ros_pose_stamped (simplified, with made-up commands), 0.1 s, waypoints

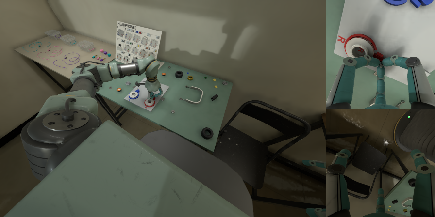R 314 -368 196, 0 0 -100, 0 100 0, 142, tips 0 -82 147, 71 41 147, -71 41 147. L 457 355 22, 0 0 -100, 42 91 0, 9, tips 0 13 133, 10 -6 133, -11 -6 133. Base. Head 33 55. Camera 85 39 586, 47 31 -82, 54 -84 0
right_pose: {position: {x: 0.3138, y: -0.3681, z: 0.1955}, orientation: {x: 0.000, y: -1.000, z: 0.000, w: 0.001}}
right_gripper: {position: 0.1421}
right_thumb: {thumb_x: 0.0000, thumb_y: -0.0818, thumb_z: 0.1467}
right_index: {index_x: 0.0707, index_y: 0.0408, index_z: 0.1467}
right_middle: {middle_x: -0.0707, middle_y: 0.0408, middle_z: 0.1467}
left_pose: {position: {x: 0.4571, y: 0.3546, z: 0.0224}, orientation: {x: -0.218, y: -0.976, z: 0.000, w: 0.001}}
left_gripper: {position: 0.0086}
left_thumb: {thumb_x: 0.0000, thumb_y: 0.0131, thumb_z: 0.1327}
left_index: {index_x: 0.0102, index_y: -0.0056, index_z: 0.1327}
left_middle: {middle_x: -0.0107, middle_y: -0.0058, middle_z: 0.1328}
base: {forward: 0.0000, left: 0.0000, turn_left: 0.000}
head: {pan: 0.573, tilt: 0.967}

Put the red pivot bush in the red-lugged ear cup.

right_pose: {position: {x: 0.3135, y: -0.3677, z: 0.1957}, orientation: {x: 0.000, y: -1.000, z: 0.001, w: 0.001}}
left_pose: {position: {x: 0.4570, y: 0.3545, z: 0.0221}, orientation: {x: -0.218, y: -0.976, z: -0.001, w: 0.002}}
left_gripper: {position: 0.0138}
left_thumb: {thumb_x: 0.0000, thumb_y: 0.0167, thumb_z: 0.1327}
left_index: {index_x: 0.0132, index_y: -0.0071, index_z: 0.1327}
left_middle: {middle_x: -0.0137, middle_y: -0.0073, middle_z: 0.1329}
